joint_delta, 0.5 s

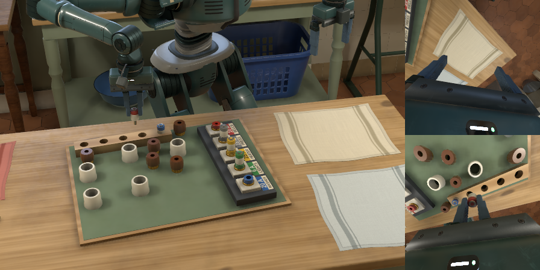R joints 62 109 -65 130 -85 83 54, 264 -433 950, 0 -1 -100, -52 -85 1, 20. L joints 108 23 -91 87 -74 97 -116, 475 75 1072, 0 0 -100, 0 100 0, 110. Torso joints 372. Base. Camera 1544 -1116 1849, -67 48 -56, 59 81 -2

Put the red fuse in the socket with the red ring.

R495225572516441625763490 B500500500
